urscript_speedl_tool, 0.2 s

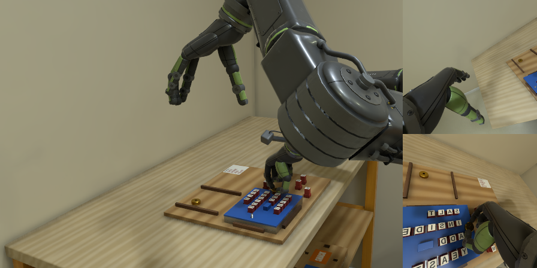R 176 476 1062, -7 99 -11, -36 7 93, 10, tips 17 29 107, 18 63 107, 7 44 67, -10 42 60, -21 40 54. L 9 146 743, 0 100 0, 91 0 -41, 96, tips 15 12 123, 21 -106 124, 4 -106 125, -13 -107 122, -28 -104 102. Base. Camera 515, -1 27 96, 100 5 0

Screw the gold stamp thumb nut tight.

speedl(in_tool([0.000, 0.000, 0.000, 0.02, -0.01, 0.65]), a=5) # right
rq_move(237) # right
set_thumb([-0.003, -0.031, 0.018]) # right
set_index([-0.005, 0.033, 0.007]) # right
set_middle([0.000, -0.006, 0.006]) # right
set_ring([0.000, 0.000, 0.000]) # right
set_little([-0.002, 0.001, 0.005]) # right
speedl(in_tool([-0.001, -0.002, 0.001, 0.00, 0.00, 0.00]), a=5) # left
rq_move(0) # left
set_thumb([0.000, 0.000, 0.000]) # left
set_index([0.000, 0.000, 0.000]) # left
set_middle([0.000, 0.000, 0.000]) # left
set_ring([0.000, 0.000, 0.000]) # left
set_little([0.000, 0.000, 0.000]) # left
set_base([0.000, 0.000, 0.00])
